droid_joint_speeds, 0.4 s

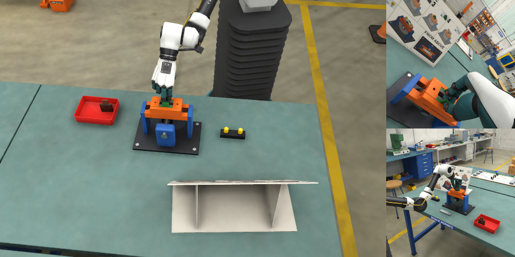R joints 53 33 79 17 -90 0, 596 -513 1061, 3 -14 -99, 97 -25 7, 0, tips 16 38 124, 25 52 125, 6 53 125, -10 43 56, -22 42 51. Torso joints 329. Base. Camera 1425 -546 1946, -60 10 -79, 15 99 0

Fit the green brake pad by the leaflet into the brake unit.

[0.03, -0.01, -0.02, -0.01, -0.01, -0.01, 0.95, -0.008, -0.058, 0.018, 0.012, 0.038, 0.014, 0.003, 0.027, 0.011, 0.000, 0.000, 0.000, 0.000, 0.000, 0.000, 0.000, 0.000, 0.000, 0.000]
